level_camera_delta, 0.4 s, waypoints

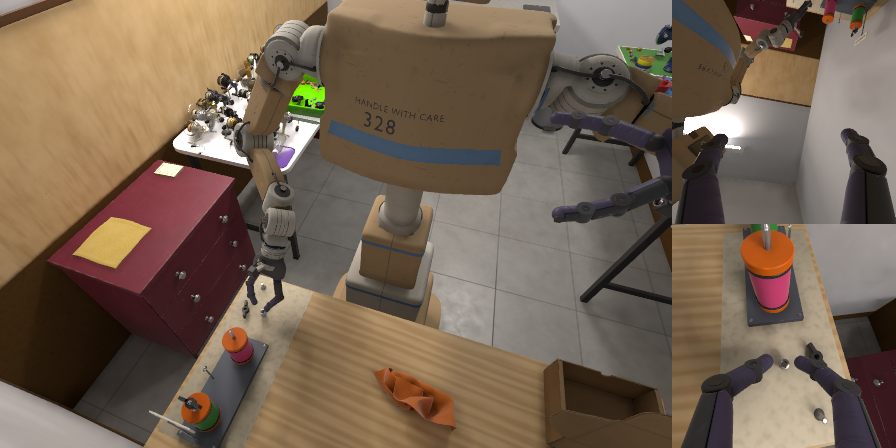R -214 822 445, -28 83 -48, -87 0 49, 23, tips 0 -20 146, 0 20 146. L 268 263 326, -93 21 32, -27 21 -94, 126, tips 0 75 146, 0 -74 147. Base. Camera 886, -1 75 66, 100 2 0

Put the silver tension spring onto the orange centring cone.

R500545501500500500501t500500500i500501500 L500500500500500500500
